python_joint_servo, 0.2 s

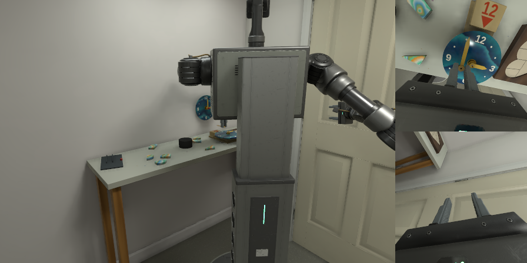R joints -53 25 55 136 -31 6 144, 311 -480 234, 97 16 -17, 17 3 98, 48. L joints 92 2 -112 70 -70 10 16, 580 64 110, -1 0 -100, 60 -80 0, 15. Torso joints 797. Base. Camera -994 247 504, 96 -1 -26, -1 -100 -2
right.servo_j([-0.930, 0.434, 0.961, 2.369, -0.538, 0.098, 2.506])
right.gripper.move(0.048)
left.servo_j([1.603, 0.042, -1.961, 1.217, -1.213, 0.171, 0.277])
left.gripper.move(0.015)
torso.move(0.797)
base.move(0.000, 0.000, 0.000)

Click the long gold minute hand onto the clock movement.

right.servo_j([-0.930, 0.433, 0.961, 2.371, -0.538, 0.098, 2.507])
left.servo_j([1.584, -0.058, -1.990, 1.062, -1.203, 0.211, 0.212])
left.gripper.move(0.000)
